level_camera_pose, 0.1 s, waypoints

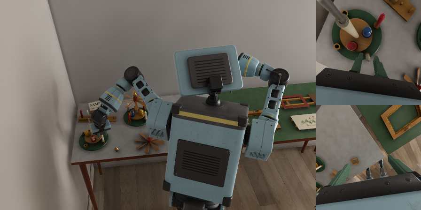R 348 1146 1466, 0 100 0, 95 0 -31, 110. L -389 1378 1326, -10 96 25, 92 -1 38, 31. Base. Camera 1462, -2 65 76, 100 3 0
R587787616500600500595500469110 L403844582490596525592499538031 B500500500

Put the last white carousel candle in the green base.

R587787617 L403832594490596525592499538034
